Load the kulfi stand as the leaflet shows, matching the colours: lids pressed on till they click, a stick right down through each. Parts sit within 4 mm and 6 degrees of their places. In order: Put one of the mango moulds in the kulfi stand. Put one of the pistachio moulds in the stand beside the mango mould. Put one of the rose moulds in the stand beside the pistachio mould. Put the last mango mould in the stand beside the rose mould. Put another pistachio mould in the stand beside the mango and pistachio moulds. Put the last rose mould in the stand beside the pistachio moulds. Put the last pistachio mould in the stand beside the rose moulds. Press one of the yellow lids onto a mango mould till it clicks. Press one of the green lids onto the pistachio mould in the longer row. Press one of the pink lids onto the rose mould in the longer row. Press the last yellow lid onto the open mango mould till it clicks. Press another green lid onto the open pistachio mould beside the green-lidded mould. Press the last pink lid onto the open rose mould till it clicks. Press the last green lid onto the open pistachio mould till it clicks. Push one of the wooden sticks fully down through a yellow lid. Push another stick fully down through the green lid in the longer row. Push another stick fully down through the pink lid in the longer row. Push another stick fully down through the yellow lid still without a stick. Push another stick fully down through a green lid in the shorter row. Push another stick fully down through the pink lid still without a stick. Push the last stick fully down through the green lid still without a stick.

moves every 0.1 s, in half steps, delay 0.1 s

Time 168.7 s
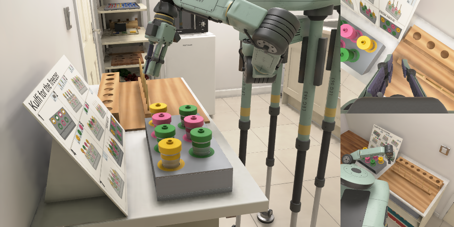C522 R480562502467590472434499575022e566531462

R490516515494506508500e483518494
R498526504496504504500e479540484
R500524500e486534485
R500514500
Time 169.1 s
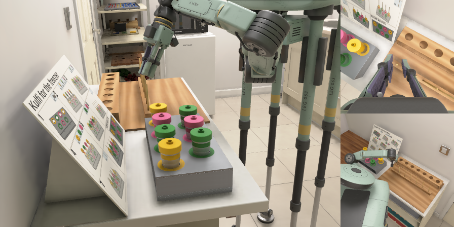C522 R477565507461587469438500578022e561534462

hold
R500502500
hold
hold
R499512499
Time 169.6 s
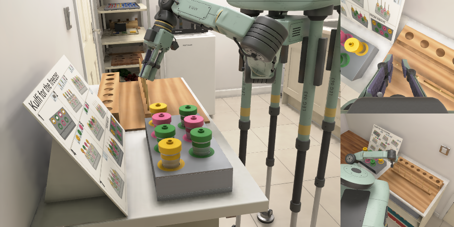C522 R477567507461586469438500578022e560536461

R500528497
R500542497
R500550500
R500552500
